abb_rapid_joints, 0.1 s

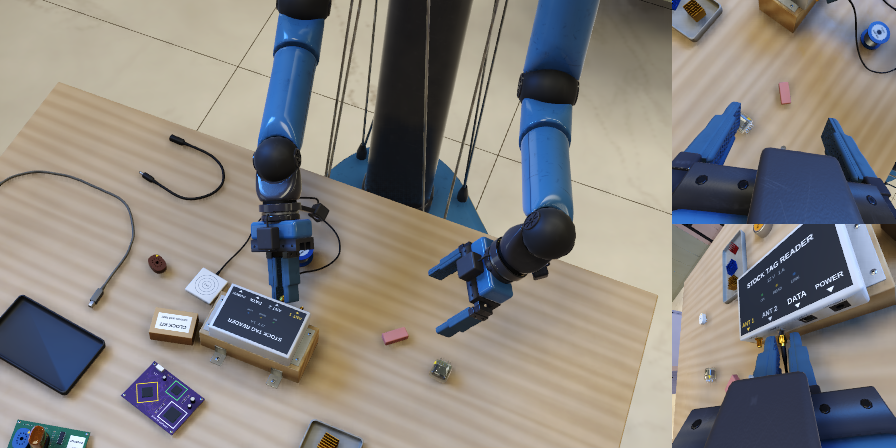R joints -4 -6 92 19 -35 18, 564 -137 58, 77 24 -59, -15 -83 -54, 15. L joints 3 15 89 34 -94 -73, 557 116 125, 15 -56 -82, -97 -25 -1, 94. Torso joints 749. Base. Camera 1398 35 1495, -57 -7 -82, -19 98 5
T_ROB_R: MoveAbsJ [-4.4,-5.9,92.1,19.0,-34.8,18.1], vmax, fine, tool0;
T_ROB_R: g_MoveTo 14.6;
T_ROB_L: MoveAbsJ [3.2,14.5,88.8,34.4,-94.1,-73.2], vmax, fine, tool0;
T_ROB_L: g_MoveTo 94.0;
Set_torso [749.0];
Set_base [0.0,0.0,0.0];

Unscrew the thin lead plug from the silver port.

T_ROB_R: MoveAbsJ [0.2,-6.1,88.3,43.7,-32.1,2.8], vmax, fine, tool0;
Set_base [-0.1,-0.1,0.0];
